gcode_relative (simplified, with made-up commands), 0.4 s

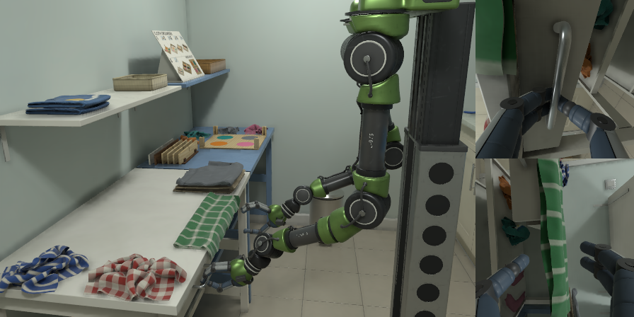R 473 -131 795, 95 31 -8, 7 3 100, 69, tips 0 -44 145, 12 42 147, -12 42 147. L 551 169 720, 96 19 -21, -21 -4 -98, 0, tips 0 5 143, 12 -1 144, -12 -5 145. Base. Camera 192 1280 1451, 20 -94 -28, -98 -20 -3

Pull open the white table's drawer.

T1 G91 G1 X0.0 Y-0.3 Z0.0 A0.0 B0.0 C0.0 S69.5
T2 G91 G1 X-8.5 Y1.1 Z-0.8 A-0.1 B0.3 C0.0 S0.0
T2 M100 (index) 0.0 1.6 -0.6
M100 (base) 0.0 -0.4 0.0
